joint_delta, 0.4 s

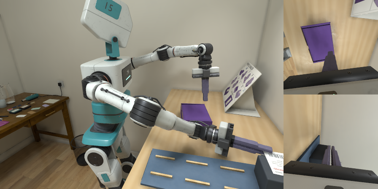R joints 87 37 -122 83 -9 -70 35, 735 -341 85, 93 -37 -3, 3 -1 100, 5. L joints 107 0 -97 49 -71 88 -42, 577 -22 155, 8 -13 -99, 100 -1 8, 0. Torso joints 389. Base. Camera 383 -880 498, -17 92 -35, 99 16 -4

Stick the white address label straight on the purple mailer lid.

R495493511497498495514495 L500501500500500500500501 B500500500
